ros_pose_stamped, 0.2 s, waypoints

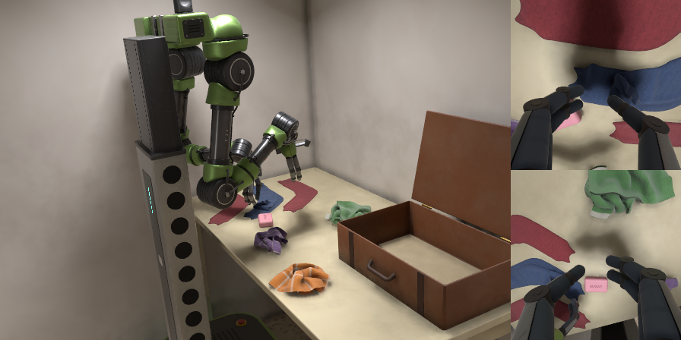R 347 -97 191, 17 1 -98, -30 -95 -6, 30, tips 0 -24 145, 12 23 146, -12 23 146. L 245 67 68, 0 0 -100, 78 63 1, 34, tips 0 25 145, 12 -25 146, -12 -26 146. Base. Camera -497 -1692 815, 38 87 -31, 90 -42 -9
right_pose: {position: {x: 0.3474, y: -0.0971, z: 0.1910}, orientation: {x: -0.985, y: 0.152, z: -0.086, w: 0.017}}
right_gripper: {position: 0.0300}
right_thumb: {thumb_x: 0.0000, thumb_y: -0.0243, thumb_z: 0.1454}
right_index: {index_x: 0.0115, index_y: 0.0226, index_z: 0.1464}
right_middle: {middle_x: -0.0115, middle_y: 0.0230, middle_z: 0.1461}
left_pose: {position: {x: 0.2447, y: 0.0669, z: 0.0681}, orientation: {x: 0.430, y: 0.903, z: 0.002, w: 0.001}}
left_gripper: {position: 0.0335}
left_thumb: {thumb_x: 0.0000, thumb_y: 0.0253, thumb_z: 0.1449}
left_index: {index_x: 0.0115, index_y: -0.0251, index_z: 0.1465}
left_middle: {middle_x: -0.0115, middle_y: -0.0256, middle_z: 0.1461}
base: {forward: 0.0000, left: 0.0000, turn_left: 0.000}

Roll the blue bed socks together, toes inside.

right_pose: {position: {x: 0.3472, y: -0.0971, z: 0.1910}, orientation: {x: -0.985, y: 0.152, z: -0.086, w: 0.017}}
right_gripper: {position: 0.0302}
right_thumb: {thumb_x: 0.0000, thumb_y: -0.0247, thumb_z: 0.1456}
right_middle: {middle_x: -0.0115, middle_y: 0.0231, middle_z: 0.1461}
left_pose: {position: {x: 0.2320, y: 0.0588, z: 0.0393}, orientation: {x: 0.433, y: 0.901, z: 0.000, w: 0.001}}
left_gripper: {position: 0.0254}
left_thumb: {thumb_x: 0.0000, thumb_y: 0.0227, thumb_z: 0.1442}
left_index: {index_x: 0.0115, index_y: -0.0226, index_z: 0.1458}
left_middle: {middle_x: -0.0115, middle_y: -0.0228, middle_z: 0.1459}
base: {forward: 0.0000, left: 0.0001, turn_left: 0.000}
